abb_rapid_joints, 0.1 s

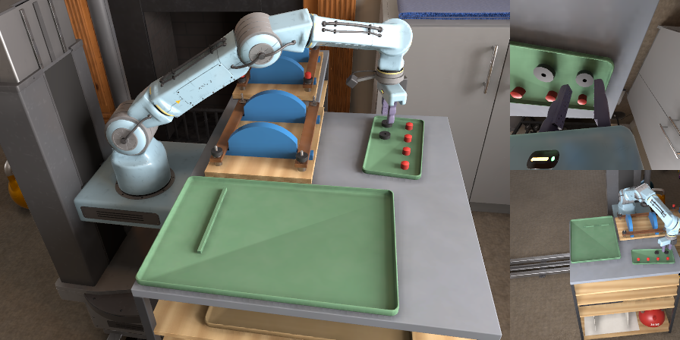R joints -6 52 21 53 -45 92 -21, 702 167 41, 0 0 -100, -29 96 0, 36. Torso joints 238. Base. Camera 638 -971 654, -21 79 -58, 98 21 -6
MoveAbsJ [-6.0,52.4,21.3,52.8,-44.9,92.5,-21.2], vmax, fine, tool0;
g_MoveTo 36.0;
Set_torso [238.3];
Set_base [0.0,0.0,0.0];

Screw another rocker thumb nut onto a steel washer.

MoveAbsJ [-5.9,52.4,21.4,53.2,-44.8,91.9,-20.9], vmax, fine, tool0;
Set_base [0.0,-0.1,0.0];
